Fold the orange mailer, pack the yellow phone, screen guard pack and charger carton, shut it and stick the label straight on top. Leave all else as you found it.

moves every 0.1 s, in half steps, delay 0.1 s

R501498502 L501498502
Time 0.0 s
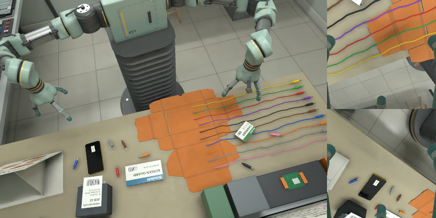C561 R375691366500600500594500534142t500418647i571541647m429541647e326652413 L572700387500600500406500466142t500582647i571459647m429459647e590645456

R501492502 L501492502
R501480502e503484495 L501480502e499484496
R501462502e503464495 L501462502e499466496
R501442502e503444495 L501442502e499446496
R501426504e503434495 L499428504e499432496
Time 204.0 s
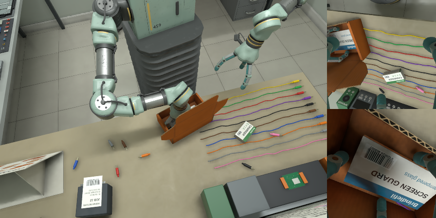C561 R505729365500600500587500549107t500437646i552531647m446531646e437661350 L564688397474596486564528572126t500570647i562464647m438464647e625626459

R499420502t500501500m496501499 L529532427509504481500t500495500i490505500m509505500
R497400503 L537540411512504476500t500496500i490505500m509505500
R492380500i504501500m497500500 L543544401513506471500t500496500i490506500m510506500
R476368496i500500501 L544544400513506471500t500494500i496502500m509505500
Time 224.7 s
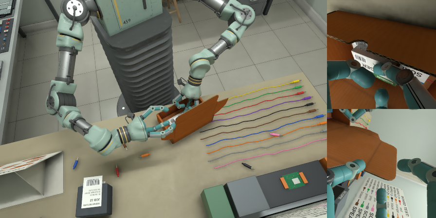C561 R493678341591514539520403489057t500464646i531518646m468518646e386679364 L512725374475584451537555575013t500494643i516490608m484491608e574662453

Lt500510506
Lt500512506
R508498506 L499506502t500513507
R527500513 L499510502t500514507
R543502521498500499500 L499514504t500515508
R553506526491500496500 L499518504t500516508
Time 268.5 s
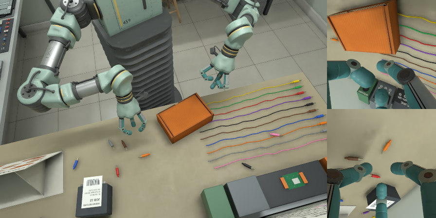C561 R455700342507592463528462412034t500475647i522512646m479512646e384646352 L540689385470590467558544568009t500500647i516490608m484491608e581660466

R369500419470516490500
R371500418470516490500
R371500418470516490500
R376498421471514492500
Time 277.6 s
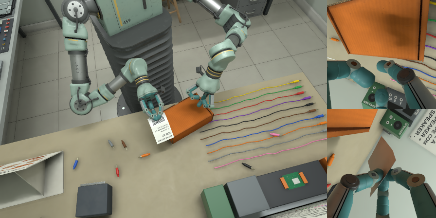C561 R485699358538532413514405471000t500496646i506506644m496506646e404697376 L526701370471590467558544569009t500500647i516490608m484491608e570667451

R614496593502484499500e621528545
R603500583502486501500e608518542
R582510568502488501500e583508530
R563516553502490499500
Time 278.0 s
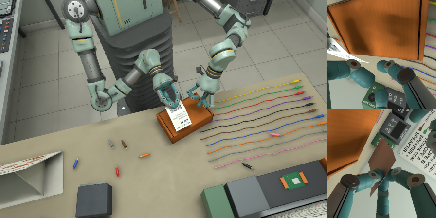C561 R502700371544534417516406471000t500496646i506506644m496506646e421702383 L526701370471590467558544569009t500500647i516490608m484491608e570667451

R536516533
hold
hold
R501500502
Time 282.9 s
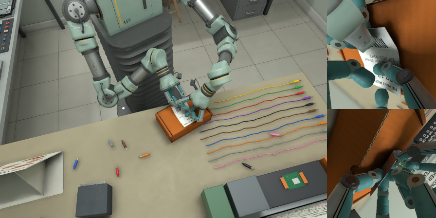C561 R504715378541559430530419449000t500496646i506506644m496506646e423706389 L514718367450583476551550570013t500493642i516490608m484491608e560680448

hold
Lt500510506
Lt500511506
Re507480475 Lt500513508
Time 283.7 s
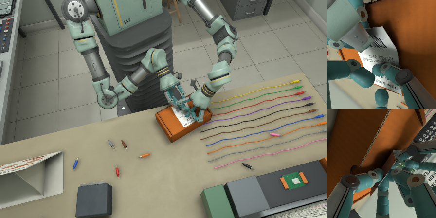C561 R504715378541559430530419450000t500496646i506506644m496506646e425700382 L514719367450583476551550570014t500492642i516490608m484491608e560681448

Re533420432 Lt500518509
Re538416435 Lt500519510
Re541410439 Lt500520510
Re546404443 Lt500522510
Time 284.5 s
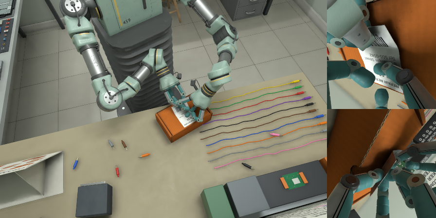C561 R504715378541558430529419450000t500496646i506506644m496506646e435677366 L514718366450583476550551570012t500495644i516490608m484491608e560681448

R498494501t500502499i498499499m502498499 Lt500527511
R498492501t500499500i501501500m499501500e515470494 Lt500528511
R498492501t500497500i502501500m498501500 Lt500529512
R496492501t500497499i503501499m497501499 Lt500530512
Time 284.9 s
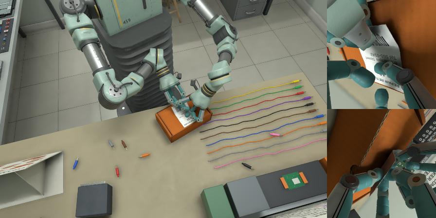C561 R504715378541558430530419450000t500494647i507507645m494506646e442665363 L514718366450583475550551570012t500496644i516490608m484491608e560681448

R496492501t500491499i506503500m494503499 Lt500530512
R495486505t500490499i506502501m494502500 Lt500531511
R490474515502500501500t500491499i504501502m494501501e496504499
R486460525507500504500t500495499e490516503
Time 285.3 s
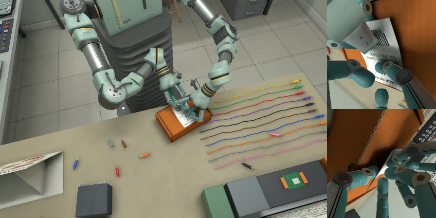C561 R504714377541559430530419450013t500484647i512509645m490509645e441665363 L514717366449583475550551570011t500497646i516490608m484491608e560680448

R482448532515500508500i501500501e484522502 Lt500531510
R480444531523498514500e486506496 Lt500531510
R477442527530496518500t500503498e493468483
R472444525533492520500t500506497e494436471
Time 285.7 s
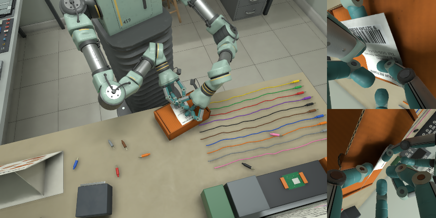C561 R503707380538565434532424444021t500476648i514509646m486508646e439667362 L513717367449583476550551570009t500500646i516490608m484491608e560680448

R471446521531488520500t500508496e485422461 Lt500529510
R471456516525486516500t500509496e480428466
R479466512t500509496e483448476
R489482505510494506500t500507498e488472487
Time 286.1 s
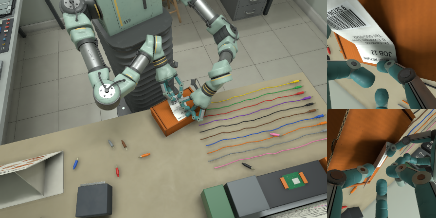C561 R499702383535576445541435436019t500481646i514509646m486508646e438658359 L514717367449583476550551570009t500500646i516490608m484491608e560680448

hold
hold
Rt500500501
Rt500498501
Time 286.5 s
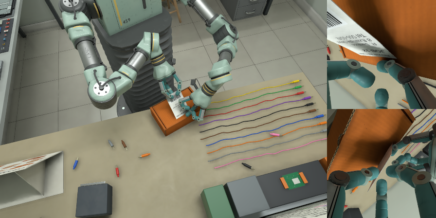C561 R498700383535579449544438435014t500487644i514509646m486508646e437655357 L514717367450583475550551570009t500500646i516490608m484491608e560680448

Rt500498501
Rt500497501
Rt500498501
Rt500498501 Lt500528510
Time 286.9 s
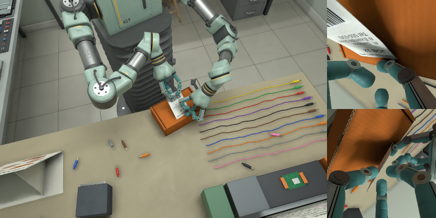C561 R498700383534579449544438435016t500485646i514509646m486508646e437655357 L514717367450583475550551570009t500500646i516490608m484491608e560680448

Rt500498501
Rt500499501
Rt500499501
hold
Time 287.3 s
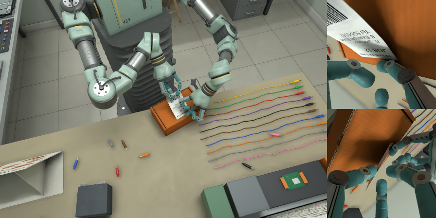C561 R498700383534579449544438435017t500483647i514509646m486508646e437655357 L514717367450583475550551570009t500500646i516490608m484491608e560680448

hold
Rt500501500i499498500m502499500
Ri496497500m504498500
Rm504497500
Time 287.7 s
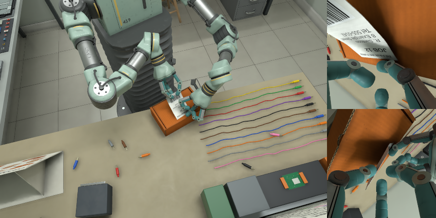C561 R498700383534579449544438435017t500483647i514509646m486508646e437655357 L514717367450583475550551570009t500500646i516490608m484491608e560680448

Ri496498500m504497500 Lt500528509
Ri496498500m504497500
Ri496498500m504498500 Lt500527509
Ri496497500m504498500
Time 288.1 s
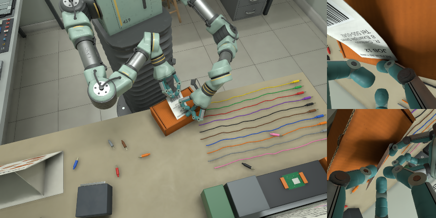C561 R498700383534579449544438435008t500484647i509505647m491505647e437655357 L514717367450583475550551570009t500500646i516490608m484491608e560680448

Ri496497500m505497500
Rt500504498i497498498m503498498
Rt500513494i486492490m514492490
Rt500523487i473486477m526486477 Lt500527511
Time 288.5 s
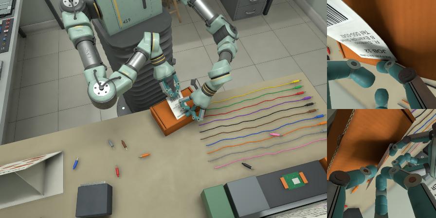C561 R498700383534579449544438435004t500484647i507503647m494503647e437655357 L514717367450583476550551570009t500499645i516490608m484491608e560680448

Rt500529480i465481463m535481463
Ri466482464m534482464
Ri466482465
Rm534482465 Lt500528510
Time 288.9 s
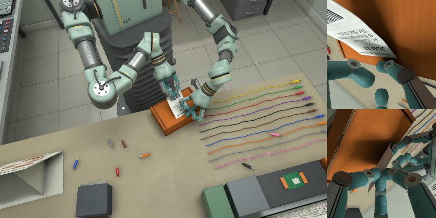C561 R498700384534579449544438435000t500491644i505501645m496501645e437655357 L514717367450583475550551570009t500499646i516490608m484491608e560680448

R499492498
R498486499
R499478498 L497520503
R498474501 L497512503
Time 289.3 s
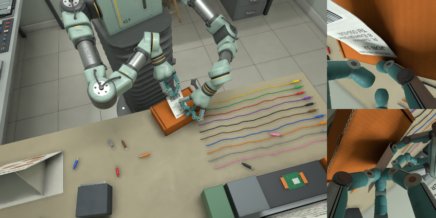C561 R498699383534579449544438435000t500491644i505501644m496501645e437653357 L514717367450583475550551570009t500499646i516490608m484491608e560680448

R500472500
R498474501 L499512504
R498478501e505468496 L503514497t500527509
Re501480498 L511516488t500526508
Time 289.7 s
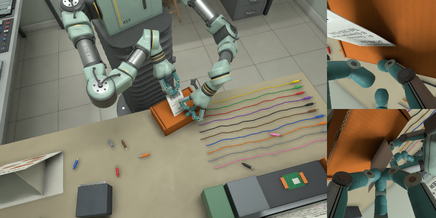C561 R498695383534579449544438435000t500491644i505501644m496501645e438648356 L514716366450583476550551570010t500502648i516490608m484491608e560679448

R499492502 L520516474
L527518463t500524508
L534518457t500522507
L533518455t500521507
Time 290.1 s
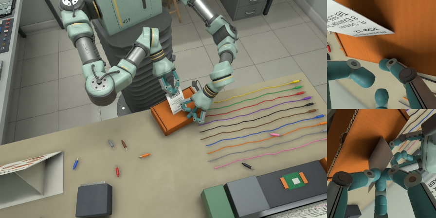C561 R498694383535579449544438435000t500491644i505501644m496501645e438646356 L516716362449583476550551570012t500504649i516490608m484491608e558677444

L532516460t500519506
L528514465t500518506
R504498499495502497500 L520512476
R510500493490506494500 L511508488t500512504
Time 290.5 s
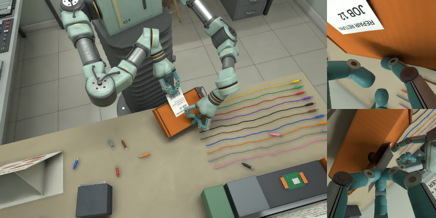C561 R498694383534579449544439435000t500491644i505501644m496501645e439646356 L520717356450583477550550570014t500508650i516490608m484491608e556675440

R518504482482508488500 L506492498t500510503
R524508476474510482500e518522512 L505472503499498498500t500507502
R528514473469508480500e498596521 L507456509t500505502
R525520472467506480500e480644531 L513450515t500500501
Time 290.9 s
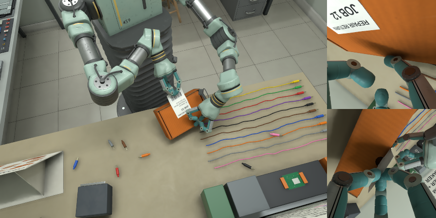C561 R501695380537572441538430439000t500491644i505501644m496501645e441648357 L521716354451584477551550570020t500517653i516490608m484491608e556674438

R516516477469504480500e468648534 L517446522t500489496
R510518478467502478500e464626533 L520442542t500485494
R507520481465502479500e469598530 L527436565t500486494
R504520486465500479500e476570526 L530438575
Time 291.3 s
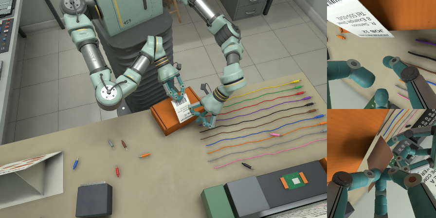C561 R504697376541560431530420449000t500491644i505501644m496501645e438665361 L524710356451584476550550571014t500508650i516490608m484491608e560671440

R504518493470500482500e484544517 L526448576
R503512497478498488500e492520509 L516466556
Re498502501 L505480534
hold
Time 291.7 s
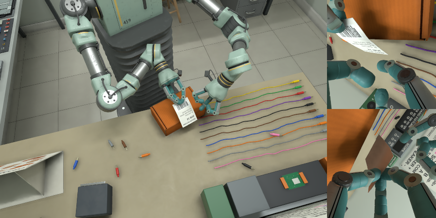C561 R505700373545544422522410462000t500491644i505501644m496501645e435675365 L528702367451584476550550571009t500501647i516490608m484491608e568668449

R496498501498500499500
hold
L499498502
hold
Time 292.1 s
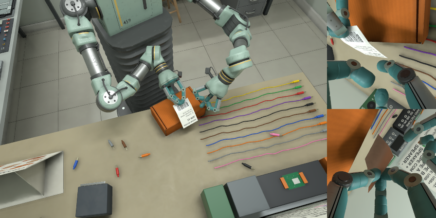C561 R505700373546541421521409465000t500491644i505501644m496501645e434676365 L528701369451584476550550571009t500500647i516490608m484491608e569668450

hold
hold
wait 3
B498500500
B487500500
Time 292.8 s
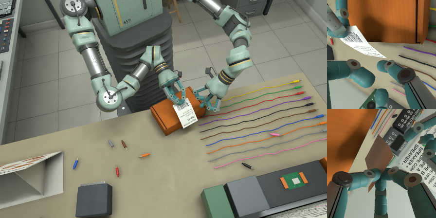C561 R505700373546541421521409465000t500491644i505501644m496501645e434676365 L529701369451584476550550571009t500500647i516490608m484491608e569668450

R497496505 B472500500
B460500500
B459500500
B467501500
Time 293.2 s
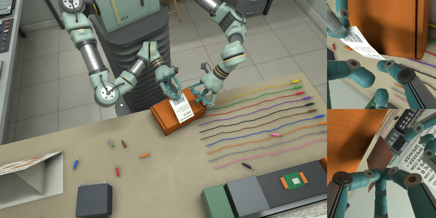C561 R498700385546541421521409465000t500491644i505501644m496501645e427678377 L522700381451584476550550571009t500500647i516490608m484491608e563668462

hold
L508508485502500501500
L510508483
L504504491
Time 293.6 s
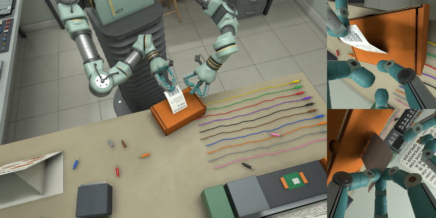C561 R497700389546541421521409465000t500491644i505501644m496501645e426675380 L520701384451584476550550571009t500500647i516490608m484491608e560668465

hold
hold
hold
hold
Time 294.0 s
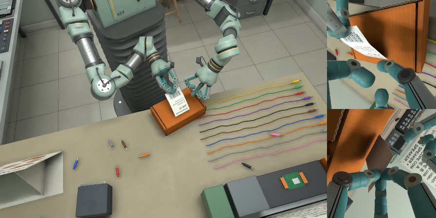C561 R497700388546541421521409465000t500491644i505501644m496501645e426677380 L520700384451584476550550571009t500500647i516490608m484491608e561668465

hold
hold
hold
hold
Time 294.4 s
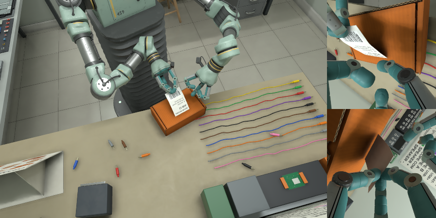C561 R497700388546541421521409465000t500491644i505501644m496501645e426676380 L520701383450584476550550571009t500500647i516490608m484491608e561668465

hold
hold
R504498493
R510502485e507472488
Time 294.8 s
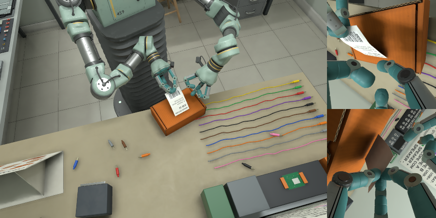C561 R497700388546541421521409465000t500491644i505501644m496501645e426676380 L520701384451584476550550571009t500500647i516490608m484491608e561668465

R512508482e505476488
R507516488502502499500e500490494 L494498500
R499524498504500501500e496504501 L477506492
R495528505505500503500e493512504 L455516482500502500500
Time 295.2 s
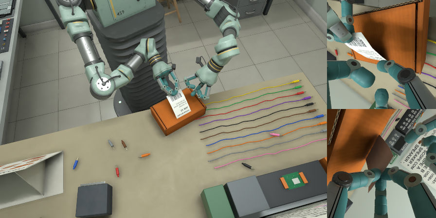C561 R499702386546541421521409465000t500491644i505501644m496501645e426674379 L520701384451584476550550571009t500500647i516490608m484491608e561668465

R493532510507500504500e491518507 L439528474
R491532513510500506500e490518507 L432538472
R493534510512500505500e490516507 L437544476
R494534508512500505500e489514505 L443546483
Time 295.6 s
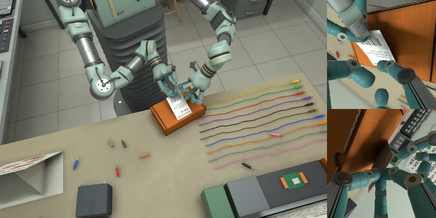C561 R498708387545546423523411460000t500491644i505501644m496501645e425678381 L511706379450584477551550570009t500500647i516490608m484491608e555672460

R495532505510500506500e490510503 L454548490499500498500
R495532505508500506500e492510502 L461546494
R497522503e494506502 L474534497
hold
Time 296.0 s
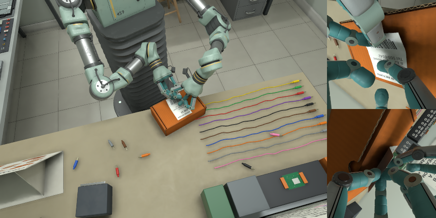C561 R498713388544550425525414457000t500491644i505501644m496501645e423680382 L505713378451584477551549570009t500500647i516490608m484491608e552675459

L494506500
hold
hold
hold
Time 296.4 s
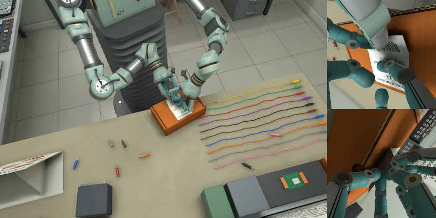C561 R497714388543551426526414456000t500491644i505501644m496501645e423681382 L504714378451584477551549570009t500500647i516490608m484491608e550677459

L499506504
L502514506
L504522507
L504524507500498500500
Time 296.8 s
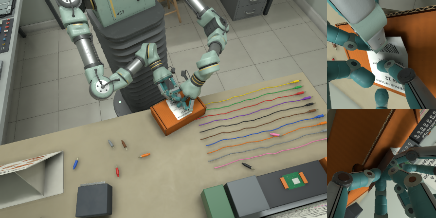C561 R497714388543551426526414456000t500491644i505501644m496501645e423681382 L504716378451584477551549570009t500500647i516490608m484491608e550678459

L504526507
L504528507
Lt500504502
L503520503t500507504
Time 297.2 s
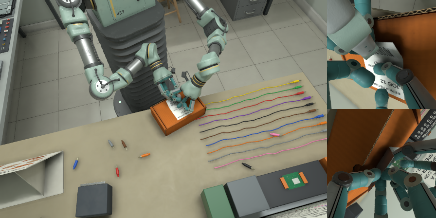C561 R497714388543551426526414456000t500491644i505501644m496501645e423681382 L505719379451584476550550570014t500492642i516490608m484491608e550680461

Lt500508505
hold
Lt500510506
Lt500511507
L500510500t500513508
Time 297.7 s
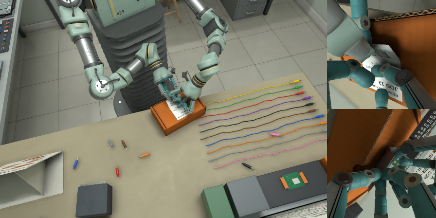C561 R497714388543551426526414456000t500491644i505501644m496501645e423681382 L505719379450583476550550570015t500491641i516490608m484491608e550680461

Lt500514508
Lt500515509
Lt500517510
Lt500518510
Lt500519511
Lt500521511
Lt500522511
Lt500523511
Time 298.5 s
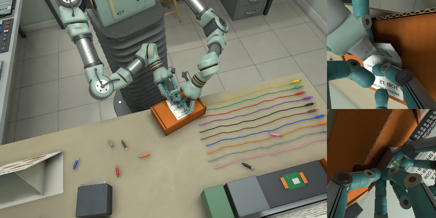C561 R497714388543551426526414456000t500491644i505501644m496501645e423681382 L505719379450583476550551570014t500492642i516490608m484491608e550680461

Lt500524512
Rt500520487i472485476m527485476 Lt500526512
R499494502502500499500t500507496i489494493m511494493 Lt500526512
R498492501502500501500t500499500i501500500m499500500e494504502 Lt500526511
R500492500t500498500i502501500m498501500e492508502 Lt500527511
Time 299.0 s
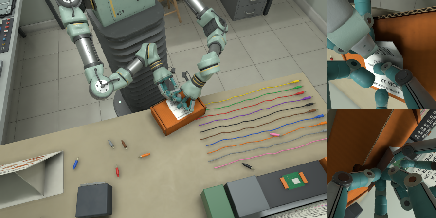C561 R497714388543551426526414456000t500491644i505501645m495501645e423681382 L505718379450583475550551570013t500494644i516490608m484491608e550680461

R500492500505498503500t500498500i502502500m498502500e490510503
R500492500t500498499i502502499m498502499 Lt500528511
R500490500505498503500
R500490500505498505500 Lt500529511
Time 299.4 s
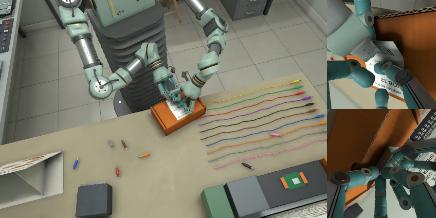C561 R498713388543553427527415454004t500486645i508503645m493503645e422682382 L505718379450583475550551570012t500495645i516490608m484491608e550680461

R499490502508500506500 Lt500530511
R497488505513500509500 Lt500530511
R495484505517500510500 Lt500531511
R496482507520500511500t500503497 Lt500532511
